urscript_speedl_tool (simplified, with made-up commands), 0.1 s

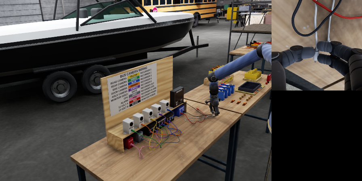R 669 962 1883, 14 98 11, -7 -10 99, 3, tips 0 -15 159, 15 9 159, -15 12 161. Base. Camera 1012, -2 35 94, 100 5 0

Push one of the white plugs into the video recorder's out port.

speedl(in_tool([0.028, -0.069, -0.043, -0.04, 0.03, -0.26]), a=5)
rq_move(255)
set_thumb([0.000, 0.021, -0.009])
set_index([0.000, -0.013, -0.008])
set_middle([0.000, -0.010, -0.009])
set_base([0.000, 0.000, 0.00])
